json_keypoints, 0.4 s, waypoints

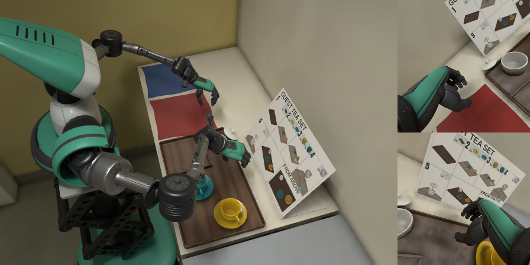R 522 -186 120, 6 10 -99, 94 -35 2, 45, tips 15 17 125, 21 77 125, 4 77 126, -13 77 122, -28 79 110. L 547 152 117, -2 -10 -100, -94 34 -2, 34, tips 15 -22 125, 21 -71 125, 4 -71 125, -13 -71 122, -28 -74 109. Base. Camera 161 -865 1142, 21 63 -75, 93 -37 -5
{"right": {"points": [514.2, -198.6, 239.0, 491.2, -175.1, 119.1, 552.1, -197.5, 120.6], "thumb": [14.9, 17.0, 124.6], "index": [21.0, 76.6, 125.4], "middle": [4.0, 77.1, 125.7], "ring": [-12.8, 77.4, 121.9], "little": [-27.5, 79.1, 109.6]}, "left": {"points": [549.2, 163.3, 236.4, 521.6, 160.9, 116.6, 572.5, 142.6, 117.4], "thumb": [14.9, -22.1, 124.6], "index": [21.4, -71.2, 125.3], "middle": [3.9, -71.3, 125.5], "ring": [-12.6, -71.5, 122.0], "little": [-27.5, -73.9, 109.4]}, "base": [0.0, 0.0, 0.000]}

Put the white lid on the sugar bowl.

{"right": {"points": [513.9, -198.3, 238.8, 491.1, -174.9, 118.9, 551.7, -197.2, 120.5], "thumb": [14.8, 17.0, 124.6], "index": [21.0, 75.8, 125.4], "middle": [4.0, 77.4, 125.0], "ring": [-12.8, 77.3, 121.9], "little": [-27.5, 79.0, 109.6]}, "left": {"points": [548.8, 162.8, 236.4, 521.0, 160.8, 116.5, 572.4, 142.1, 117.4], "thumb": [15.0, -22.6, 124.5], "little": [-27.5, -73.0, 109.3]}, "base": [51.6, -11.1, -0.089]}
